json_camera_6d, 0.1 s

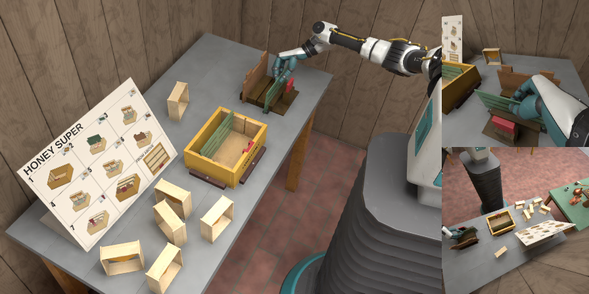R 220 -259 1629, -34 91 22, -88 -39 26, 0, tips 15 39 124, 20 52 125, 4 52 125, -13 51 122, -28 50 109. Base. Camera 1163, 0 -65 -76
{"arm": {"position": [0.220, -0.259, 1.629], "rotation": [-0.326, 0.109, -0.939, -0.882, -0.393, 0.260], "gripper": 0.000, "thumb": [0.015, 0.039, 0.124], "index": [0.020, 0.052, 0.125], "middle": [0.004, 0.052, 0.125], "ring": [-0.013, 0.051, 0.122], "little": [-0.028, 0.050, 0.109]}, "base": [0.000, 0.000, 0.000]}

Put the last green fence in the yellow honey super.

{"arm": {"position": [0.222, -0.259, 1.629], "rotation": [-0.329, 0.106, -0.938, -0.880, -0.394, 0.264], "gripper": 0.000, "thumb": [0.017, 0.057, 0.117], "index": [0.020, 0.043, 0.121], "middle": [0.004, 0.048, 0.123], "ring": [-0.012, 0.047, 0.120], "little": [-0.027, 0.049, 0.109]}, "base": [0.000, 0.000, 0.000]}
